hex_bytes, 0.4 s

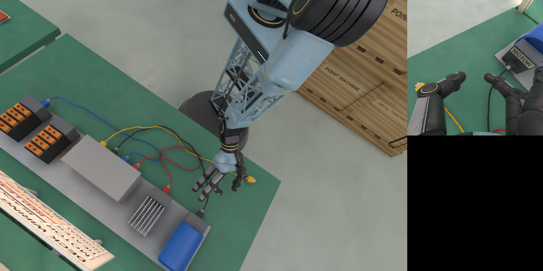R 282 877 167, 15 72 -68, -96 -6 -28, 40, tips 0 -33 176, 30 124 158, 0 30 178, -30 125 157. Base. Camera 1825, 19 90 40, 98 -21 0

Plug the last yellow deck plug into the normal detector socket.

7AD64F793A93817560B9580080080080080080080080D801800800800800800800
